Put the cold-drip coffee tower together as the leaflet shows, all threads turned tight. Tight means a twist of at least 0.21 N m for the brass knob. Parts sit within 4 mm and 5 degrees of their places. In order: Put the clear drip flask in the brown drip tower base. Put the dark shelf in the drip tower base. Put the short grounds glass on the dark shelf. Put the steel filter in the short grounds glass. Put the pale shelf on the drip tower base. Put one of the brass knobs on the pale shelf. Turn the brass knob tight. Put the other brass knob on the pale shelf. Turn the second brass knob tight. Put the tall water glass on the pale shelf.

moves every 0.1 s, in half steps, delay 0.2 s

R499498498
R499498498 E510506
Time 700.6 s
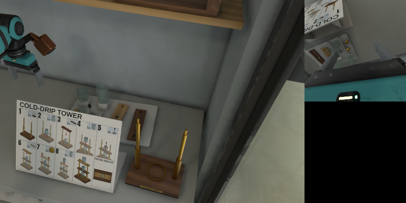C543 R384652442500600500406500533110

E534520
E568540
E599558
E618570
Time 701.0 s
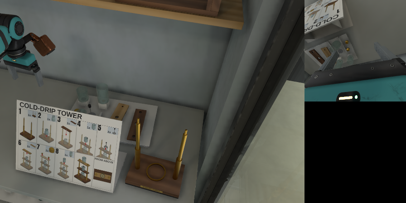C543 R383652442500600500406500533110

E620571
E604561
E573542
hold
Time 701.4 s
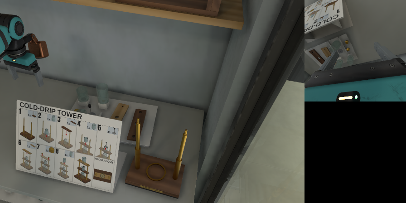C543 R383652442500600500406500533110

hold
hold
hold
hold
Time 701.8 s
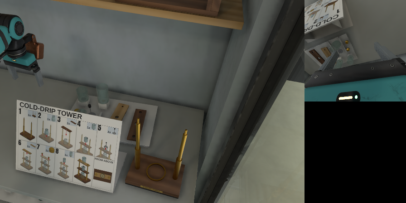C543 R383652442500600500406500533110

hold
R503500497502502499500
R520510497502510495500
R543524495507520491480
R573542494512536485500
R596556491518546480500
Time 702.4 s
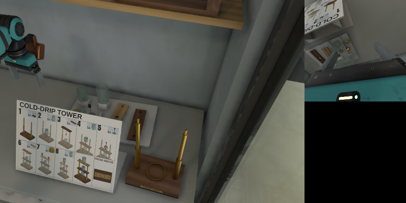C543 R386654442502600501407502538102

R612566489520554477500
R618570489524554477500
R621572490526556478500
R619572492528554477500
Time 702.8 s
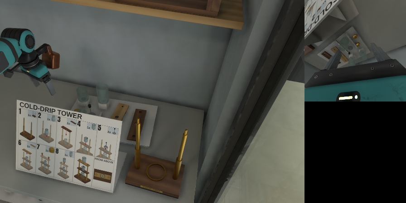C543 R403665441515598509422506563090

R606578493526550481500
R592580493525542484500
R564572496517528491500
R536556497
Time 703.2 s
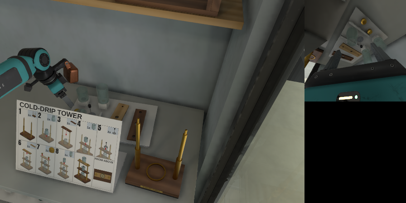C543 R421678440529594517444502583090

R514534499
hold
R501504498501500498500
hold
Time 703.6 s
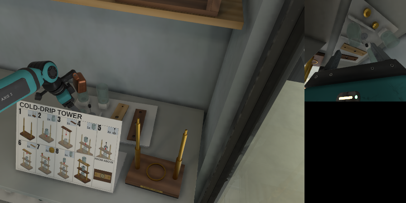C543 R426685440532593519450500586090

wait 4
R499496497
hold
hold
R498496499
hold
hold
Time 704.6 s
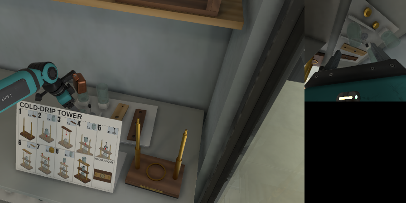C543 R426685440532593519449500586090

R499498497
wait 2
R503514502
R507534504
R512554507
R514560508
R514556508
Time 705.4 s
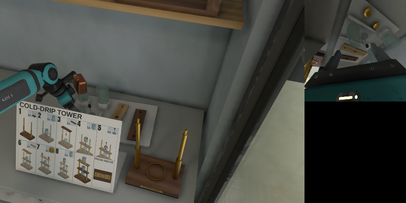C543 R427689440532593519449500586090

R511546504
R510534503
R506526501
hold
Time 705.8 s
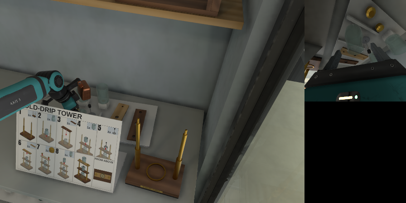C543 R429698442532593519449500586090

hold
hold
hold
R501498498500500500460
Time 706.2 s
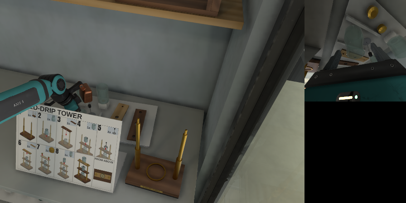C543 R430701442532593519449500586090

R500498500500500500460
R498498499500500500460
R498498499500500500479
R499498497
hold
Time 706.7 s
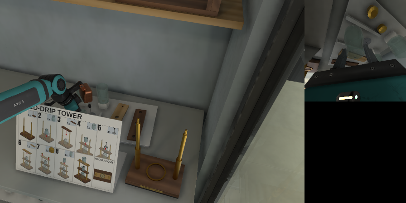C543 R430701442532593519449500586049

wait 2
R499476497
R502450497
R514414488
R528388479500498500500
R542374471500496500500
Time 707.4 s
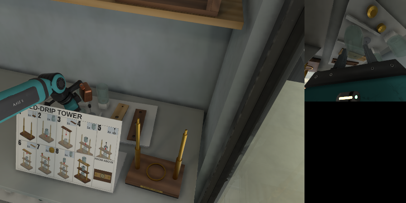C543 R430697442532593519449500586050

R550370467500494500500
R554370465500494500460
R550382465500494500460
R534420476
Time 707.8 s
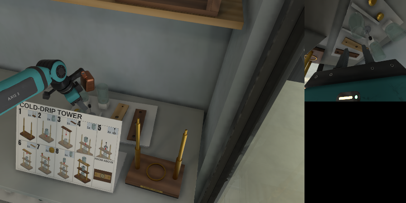C543 R437676437531593520447500585040

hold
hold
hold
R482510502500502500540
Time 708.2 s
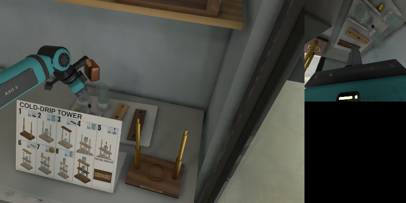C543 R442664434531593520445500584000

R464524508500502500540
R440546516500506500540
R423562520501508498540
R422578522501508498540
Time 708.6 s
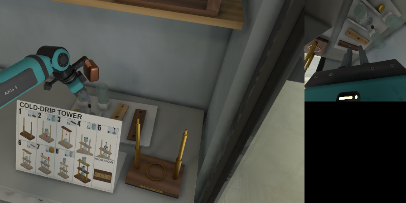C543 R439667435531593520446500584042

R434584520
R460574513
R482556508
R495532501
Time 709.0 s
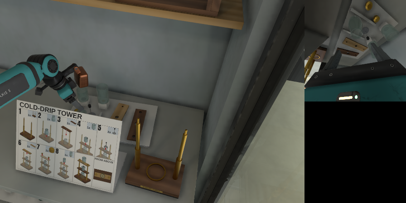C543 R427680439533592519450500586090

hold
hold
hold
hold
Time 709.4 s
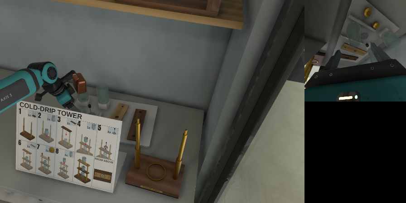C543 R426686439533593519450500586090

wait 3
R503516502
R509534505
R514554508
R515560506
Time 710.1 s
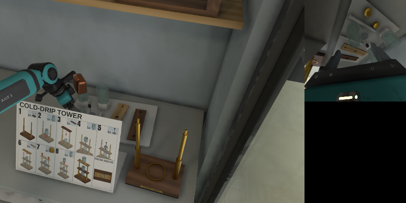C543 R427688440533593519450500586090

R513556505
R511546504
R509532505500500500500
R506526501
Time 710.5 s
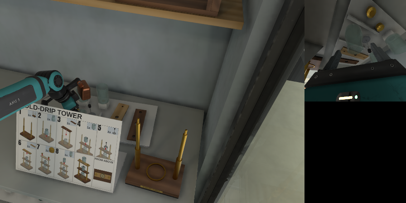C543 R429698441532593519450500586090

hold
R501506498
hold
hold
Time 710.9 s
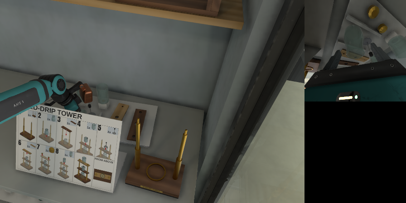C543 R430701442532593519450500586090

R500498500500500500460
R498498499500500500460
R498498499500500500460
R499498497500500500477
hold
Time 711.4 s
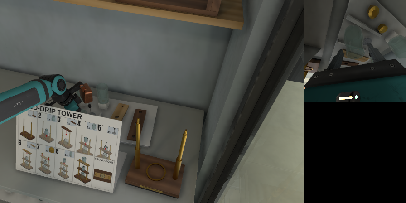C543 R430701442532593519450500586052

hold
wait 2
R501474498
R502450497
R513414489500498500500
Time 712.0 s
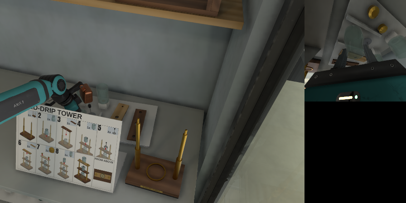C543 R430701442532593519450500586048

R528390479500496500500
R541374470500494500500
R547368468500494500500
R550366465500494500500
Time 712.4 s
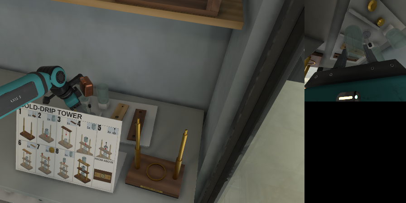C543 R434685439532593519448500585048

R553368464500492500500
R552368462500492500500
R552368460500492500500
R553370454500492500500
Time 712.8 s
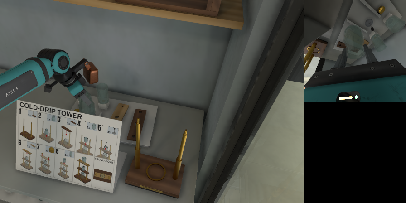C543 R443663434530593520444500583048

R556376446500490500500
R557386433500490500500
R558396421500488500500
R558414403500486500500
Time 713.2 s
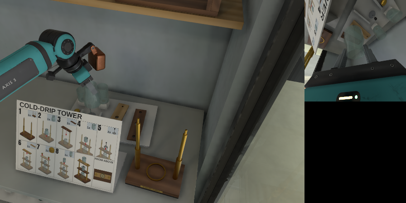C543 R452643425529593522440500580048

R558434390498484499500
R556458378500484497500
R550478371500484497500
R546500366500484500500
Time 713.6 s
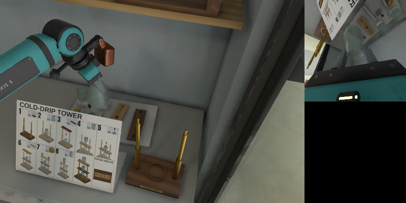C543 R462631408527593524433500574048

R543516367500484500500
R546536371500484500500
R549550378499484499500
R553566389499486499500
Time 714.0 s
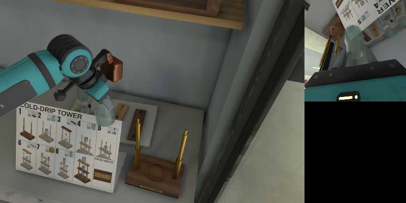C543 R470633386524593528426499567048

R557580401499486498500
R559592415499488498500
R562604427500490500500
R565612443500492500500
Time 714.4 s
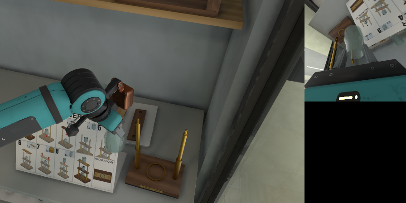C543 R480645369522593529421500561048

R564618455499492498500
R564620469499494498500
R563622478499494498500
R566620493
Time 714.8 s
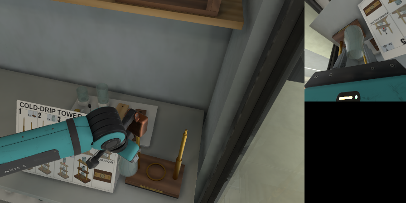C543 R491665361521593530418500557048

R570612511502496499500
R570588540
R569560565
R564536583
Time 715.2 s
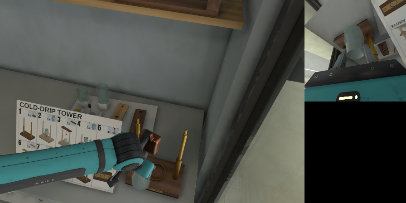C543 R503685362520593531416499555048

R556524585
R543520570
R528520551
R516514528
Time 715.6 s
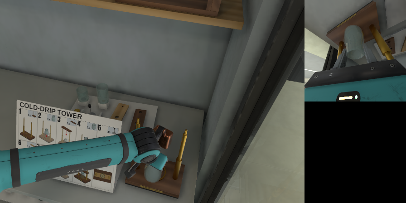C543 R513691376520593531416500555048

hold
hold
hold
hold
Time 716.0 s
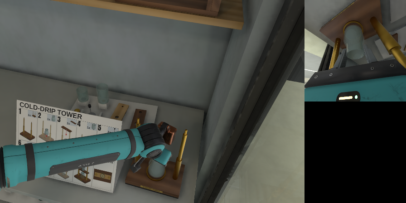C543 R515693379520593531416500555048

hold
hold
R496496498
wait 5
R497500499
R497506499
R497510499
R497512499
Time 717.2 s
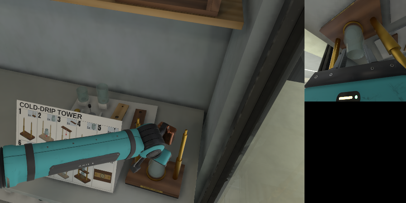C543 R515693379520593531416500555048

R496512498
R496510498
R497506499
hold
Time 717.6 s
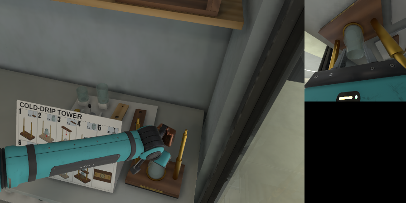C543 R515696379520593531416500555048

hold
hold
hold
R496496498500498500519
hold
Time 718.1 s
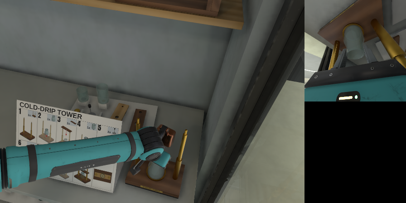C543 R515697379520593531416500555048

hold
hold
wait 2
R499474498
R499450498
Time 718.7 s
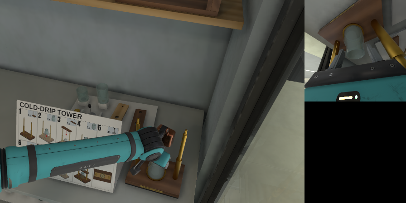C543 R515697379520593532416500554067

R499420498
R497402499
R499382498500504500500
R500370500499510503500
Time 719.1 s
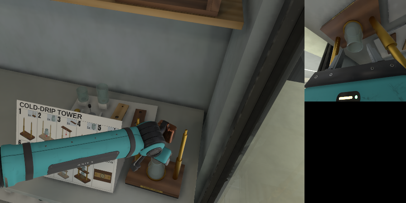C543 R515686379520593532416500554067

R506376501502528511500
R512394507503548519514
R514422527506566525500
R513444552506576529500
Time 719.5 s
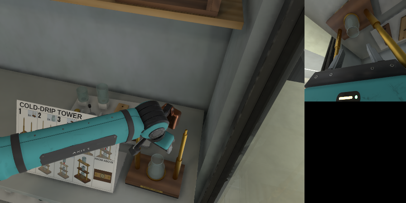C543 R516666380519594530424495565075

R507462579505582530500
R502470600504584528500
R499478617503584527500
R496482628503584525500
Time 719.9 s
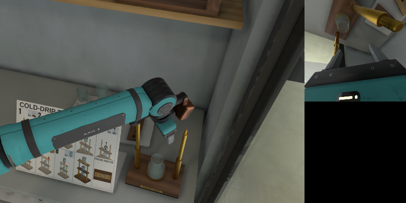C543 R518659391516596524462483591081

R493490635502584523500
R488502634501586522500
R479516626502586522500
R474530614501586522500
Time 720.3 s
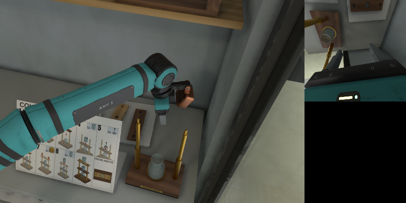C543 R517657413512598518512480597081

R470546603499586521500
R465558592499588518500
R458572584498588517500
R454580575497588515500
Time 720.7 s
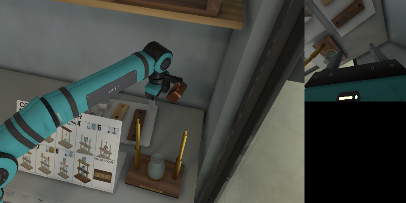C543 R513664431508599512560485579081

R450592566496588516500
R447602563495588514500
R444608556493588512500
R442612550494586510500
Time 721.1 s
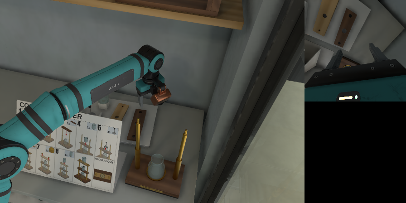C543 R506680443504600507592493539081

R447620543493578509500
R452618536493566507500
R467598523496546504500
R481572513498526502500
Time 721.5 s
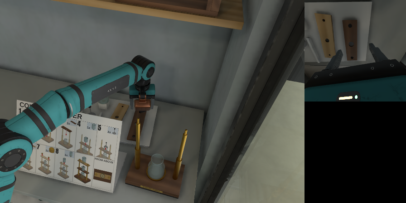C543 R497699451501600501600499493081

R492540503
hold
hold
hold
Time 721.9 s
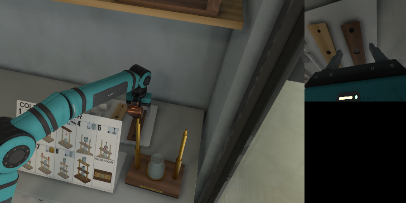C543 R495709453500600500598500482081

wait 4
R498512500
R498528500
R498542500
R498546498
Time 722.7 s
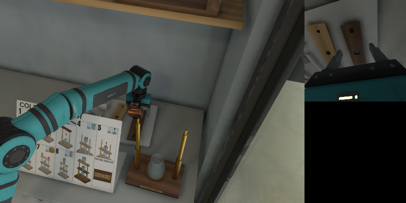C543 R495711453500600500598500482081

R498538498
R498526498
R498514498
hold
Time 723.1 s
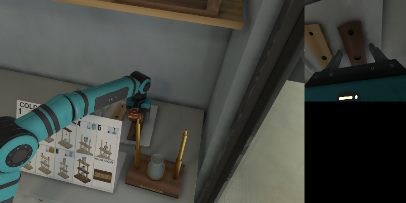C543 R495718453500600500598500482081

hold
hold
hold
R498496498500500500467
hold
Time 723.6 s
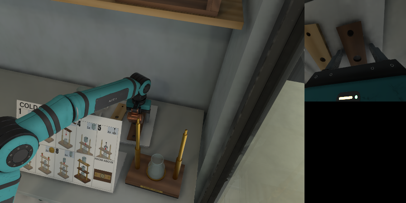C543 R495719453500600500598500482081

hold
hold
hold
hold
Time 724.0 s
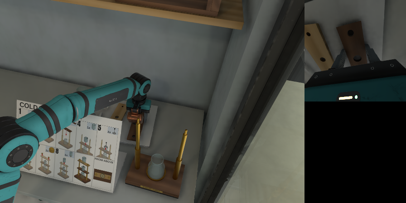C543 R495719453500600500598500482057

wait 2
R498476498
R498454498500498500500
R500424488500492500500
R501406473500482500500
R504390451500468500500
R507386432500456500500
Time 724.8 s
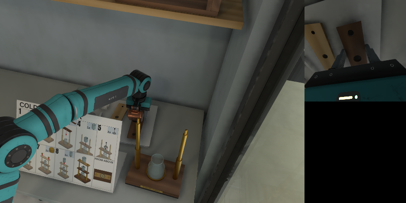C543 R495712452500600500599500484057

R509384421498448500500
R510382418498446500500
R509384416498446500500
R509384417500448500500
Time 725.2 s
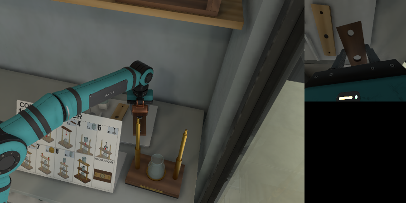C543 R496693441500600500600500510057

R508384416500448500500
R509384415500450500500
R509384416500452500500
R509384416500454500500
